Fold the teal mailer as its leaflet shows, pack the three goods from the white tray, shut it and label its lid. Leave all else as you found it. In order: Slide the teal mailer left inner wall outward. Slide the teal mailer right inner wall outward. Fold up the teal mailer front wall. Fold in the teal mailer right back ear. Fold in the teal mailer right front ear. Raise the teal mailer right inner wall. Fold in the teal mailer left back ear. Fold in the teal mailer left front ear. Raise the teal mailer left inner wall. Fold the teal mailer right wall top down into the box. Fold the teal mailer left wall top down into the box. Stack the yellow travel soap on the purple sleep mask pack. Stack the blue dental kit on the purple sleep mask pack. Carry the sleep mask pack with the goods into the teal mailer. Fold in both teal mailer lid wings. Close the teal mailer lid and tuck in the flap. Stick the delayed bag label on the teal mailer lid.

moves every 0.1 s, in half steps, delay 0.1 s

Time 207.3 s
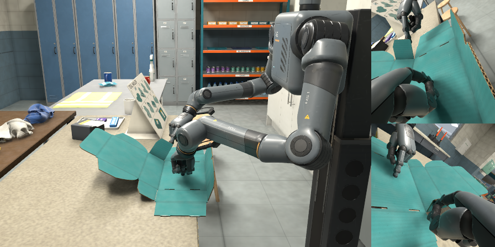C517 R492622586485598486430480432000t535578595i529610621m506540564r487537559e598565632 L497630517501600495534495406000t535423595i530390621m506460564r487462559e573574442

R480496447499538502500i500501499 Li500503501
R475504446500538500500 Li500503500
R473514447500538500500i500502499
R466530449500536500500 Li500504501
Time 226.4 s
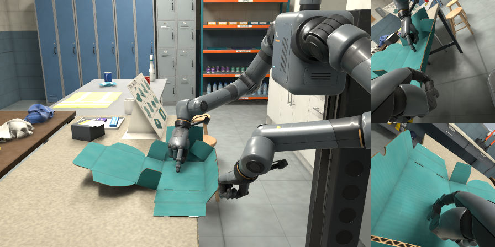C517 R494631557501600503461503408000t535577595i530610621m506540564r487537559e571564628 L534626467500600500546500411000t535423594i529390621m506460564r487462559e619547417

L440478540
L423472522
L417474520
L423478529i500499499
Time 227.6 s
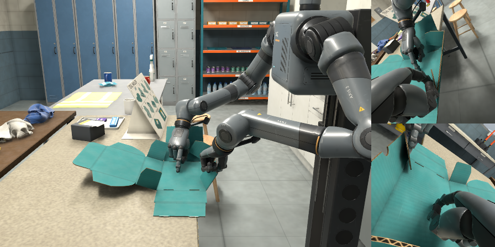C517 R494631557501600503461503408000t535577595i530610621m506540564r487537559e571564628 L525620499500600500546500411000t535423594i530389620m506460564r487462559e607564427

L476480475
L457460447
L462464434506502502500i500501501
L479482432514504505500i500502501e515460466
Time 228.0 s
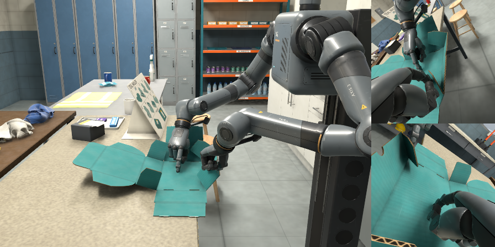C517 R494631557501600503461503408000t535577595i530610621m506540564r487537559e571564628 L519614492499600501546501411000t535423594i530388620m506460564r487462559e604559421

L502508441520504510500
L522530454528504513500
L545544474529500514500
L562550494529496514500
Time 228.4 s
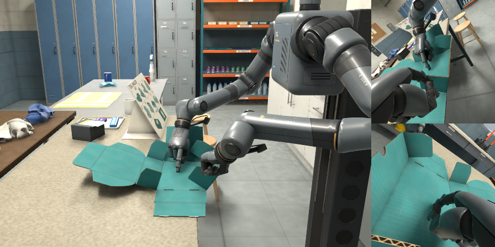C517 R494631557501600503461503408000t535577595i530610621m506540564r487537559e571564628 L522617480491598518543520412000t535423594i530390621m506460564r487462559e615550418

L562548521523496512500
L547540543516496509500
L518528556508498503500
L487516558
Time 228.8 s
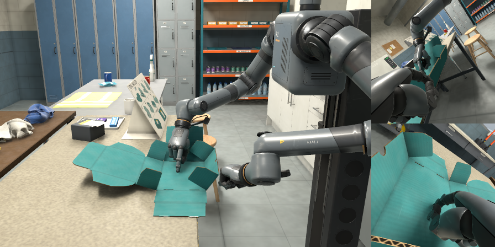C517 R494631557501600503461503408000t535577595i530610621m506540564r487537559e571564628 L533626485482593532543537417000t535423594i530390621m506460564r487462559e625550423

L459504541
L442496521
L442492511
L452490504
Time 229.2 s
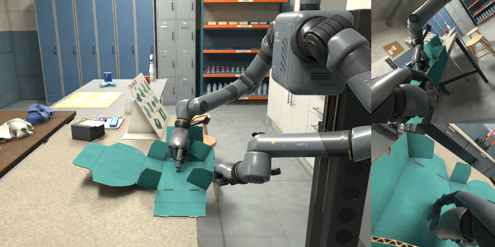C517 R494631557501600503461503408000t535577595i530610621m506540564r487537559e571564628 L525627494483593533543537418000t535423594i530390621m506460564r487462559e616559426

L472492501
L491498496502500501500
L518510476506498502500e527488500
L541520453509494504500
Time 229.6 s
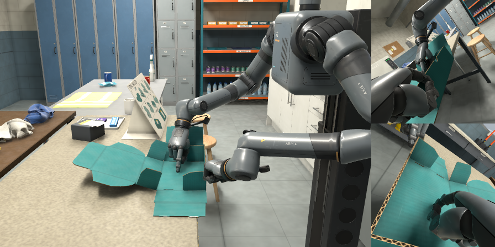C517 R494631557501600503461503408000t535577595i530610621m506540564r487537559e571564628 L521625495482593533542538418000t535423594i529391621m506460564r487462559e614560426

L539520432514492508500
L524518415517492510500
L511522413518490509500
L500526420517486510500
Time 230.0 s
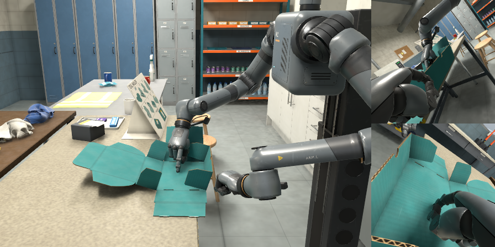C517 R494631557501600503461503408000t535577595i530610621m506540564r487537559e571564628 L529629478474587542544550425000t535423594i530390621m506460564r487462559e626556429

L495532436514482511500
L494536458513480510500
L494542478513474510500
L496546492512470511500
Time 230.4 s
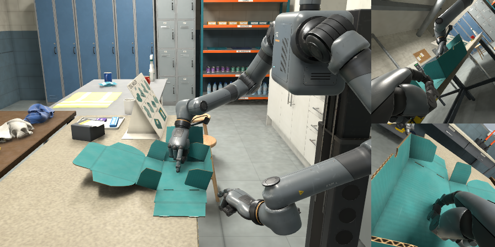C517 R494631557501600503461503408000t535577595i530610621m506540564r487537559e571564628 L528636466460579547550562439000t535423594i530390621m506460564r487462559e627563440

L496546499512470511500
L496544502510472510500
L495528504506482505500
L496510502502494501500
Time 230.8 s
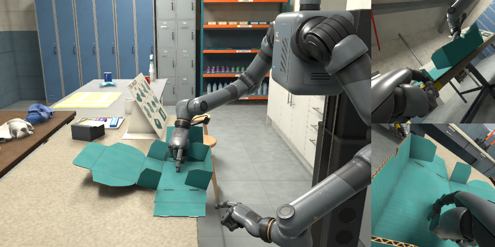C517 R494631557501600503461503408000t535577595i530610621m506540564r487537559e571564628 L528644466445571544555570455000t535423594i530390621m506460564r487462559e627568450

hold
hold
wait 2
L497500500
hold
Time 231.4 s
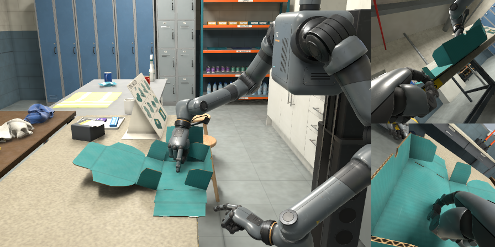C517 R494631557501600503461503408000t535577595i530610621m506540564r487537559e571564628 L527645466444571543556571457000t535423594i530390621m506460564r487462559e627569452

hold
hold
L479534502
L456560505500502500500
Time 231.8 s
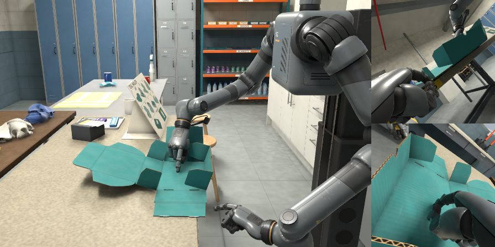C517 R494631557501600503461503408000t535577595i530610621m506540564r487537559e571564628 L526648466444571543556571457000t535423594i530390621m506460564r487462559e624571452

Ri499488504 L437538507500504500500e431528488
L434498508500508497500
L450460513500518497500
L467432520500528500500
